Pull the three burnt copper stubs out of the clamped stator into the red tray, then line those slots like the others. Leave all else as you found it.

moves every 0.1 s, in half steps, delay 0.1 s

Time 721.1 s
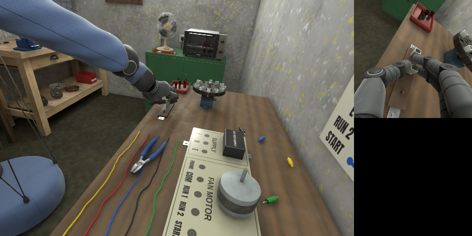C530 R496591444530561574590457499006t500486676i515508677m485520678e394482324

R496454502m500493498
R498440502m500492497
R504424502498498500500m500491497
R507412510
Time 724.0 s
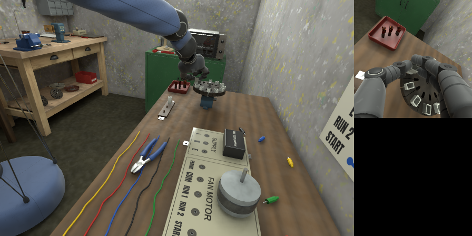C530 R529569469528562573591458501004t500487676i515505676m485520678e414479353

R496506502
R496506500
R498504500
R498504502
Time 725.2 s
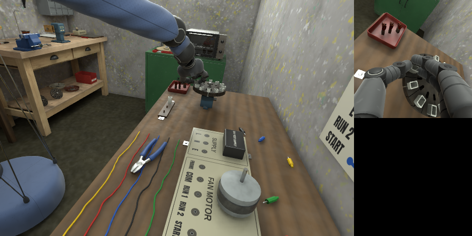C530 R529573469529562573590457500004t500487676i515505676m485520678e414481353

Rt500498500i500502500m500502500
R496498500t500497500i500503500m500503500
Rt500496499i500505500m500504499
Rt500491500i500513501m500507500
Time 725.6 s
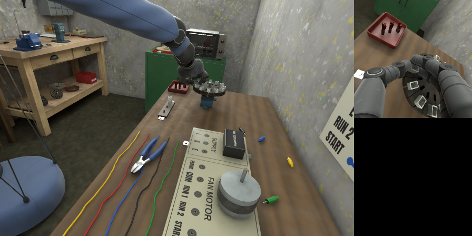C530 R529574469529562573590457500008t500485676i515507676m485522678e414481353

R498488502t500489500i500517501m500508500
R498474502i500515501m500504500e506488504
R488458497i500509501m500499500e503480490
R472448490e494478472
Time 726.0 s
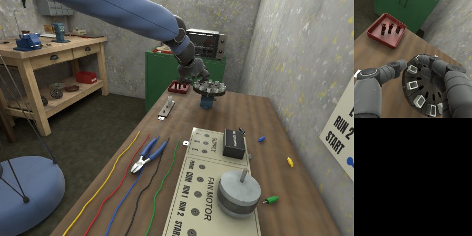C530 R529572469529562573590457500030t500474676i515522677m485529678e414480353

R447454479502500500500e479484449
R422472468
R404496461
R400516460504500500500
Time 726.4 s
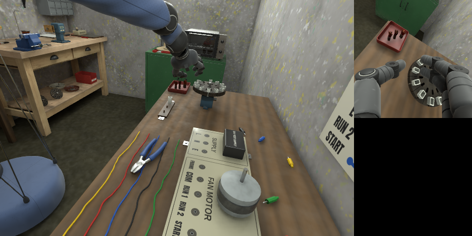C530 R519564465530561573590457500032t500473676i515526678m485527678e408476341

R414538467e457512446
R435560476e470522470
R461568488502498500500e484528493
R476568493e494530506
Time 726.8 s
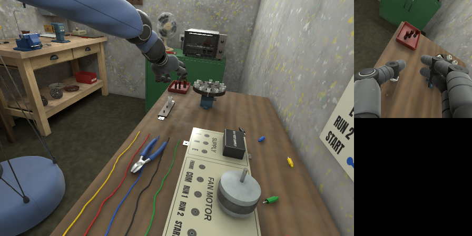C530 R502571458530560574590457499032t500472676i515526678m485527678e399477328

R488554497502500500500e499528512
R494538500
R496522500
R498508500
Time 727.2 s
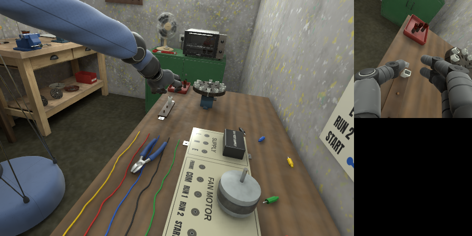C530 R499584457529559575590457498032t500472676i515526678m485527678e398482329

hold
hold
hold
R496506502t500504500i500496500m500495500
R496516502
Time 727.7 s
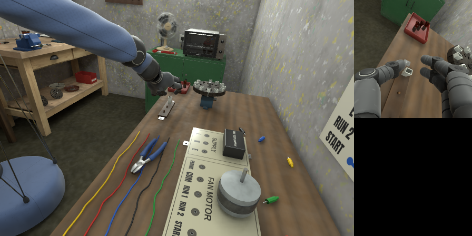C530 R499585457530559575590457498032t500472676i515526678m485527678e398483330

R496522502i500496500m500495500
R498520500500500498500t500504500i500496500m500495500
R496516500i500496500m500495500
R496508502t500504501i500496501m500495500
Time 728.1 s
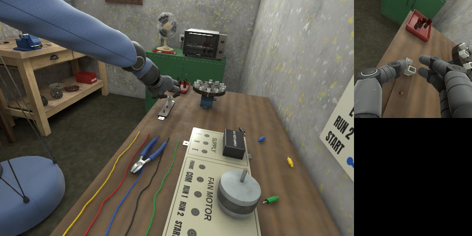C530 R499590457530559575590457499022t500477676i515521678m485521678e398486331

Rt500504501i500496501m500495500
R498498502t500504500i500495500m500495500
Rt500501500i500494500m500499500
Ri500494500
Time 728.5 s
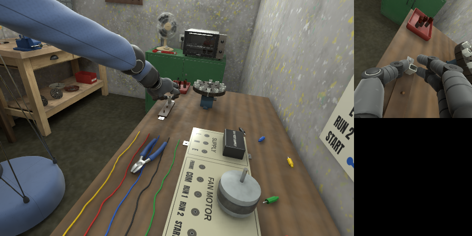C530 R499591457530559575590456498013t500481677i515517679m485517679e397487331

R498496502i500494500
Ri500494499
Rt500503499i500498499m500496499
R498494502t500506498i500498498m500494498
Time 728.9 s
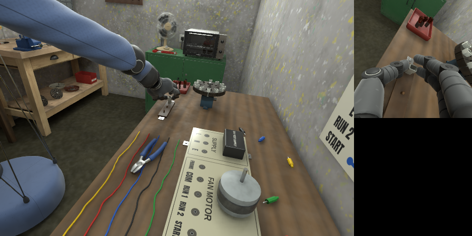C530 R499591457530559575590456498010t500481677i515509678m485517679e398487331

R498484502t500509497i500497498m500492497
R498470500
R496452500500504500500m500492497
R496440502500508500500i500498499m500491497e499472484
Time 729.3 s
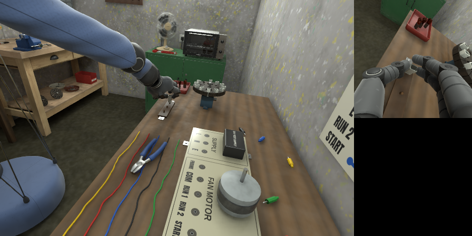C530 R499589457530559575590456498006t500483676i515506676m485517679e397486331

R500428504500520500500e493472478
R504418508500530500500i500499500
R511418513500536502500
R521422519500536502500
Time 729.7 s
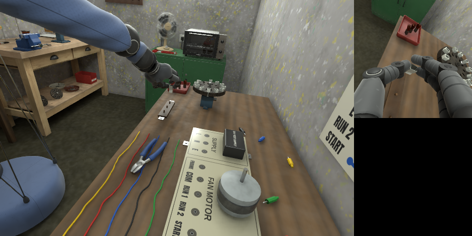C530 R500575458540559570589456486005t500484676i515505676m485517679e395480325

R534438530498536500500
R548452539498538500500e530506540
R556472545500538500500e541514558
R563484548500540500500
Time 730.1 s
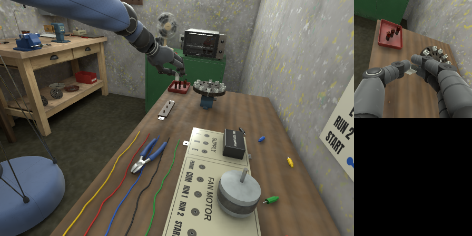C530 R507562463556560557583457464005t500484676i515505676m485517679e398479328

R563496548498540500500
R563496550498540500500
R563498548498538500500e545530595
R563498550498538500500e546526603
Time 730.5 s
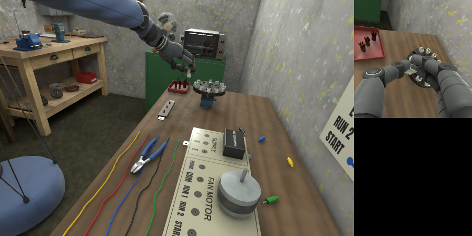C530 R522561471569560540570458442005t500484676i515505676m485517679e407484343

R565496548498538500500e540536610
R559500547498536500500e526558612
R548512537498528500500e511564597
R535522528498518498500e500562576
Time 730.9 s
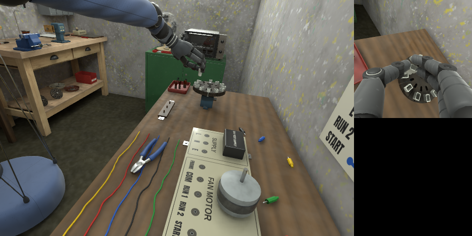C530 R536560480577561520553458427005t500484676i515505676m485517679e415492364

R519526513498510498500e491554548
R504528504e487548525
R498518500e487532511
hold
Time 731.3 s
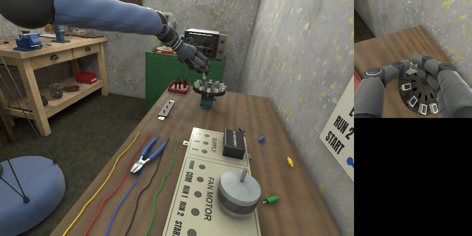C530 R541566484578561513547457423005t500484676i515505676m485517679e414503374

R498496502
hold
hold
hold
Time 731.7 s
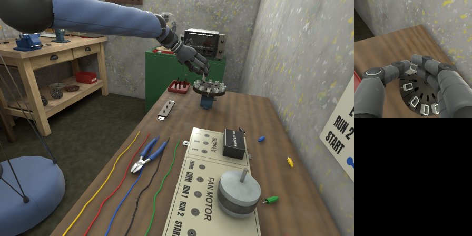C530 R541567484578561513547457423005t500484676i515505676m485517679e413504375

hold
R496496498
hold
hold
hold
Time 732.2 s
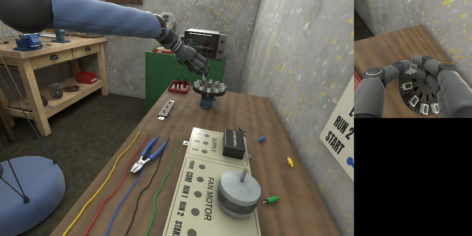C530 R541567483578561513547457423005t500484676i515505676m485517679e413504374

R498498502
R498500500502500498500
R498502498
R498502498502502496500
R496502500
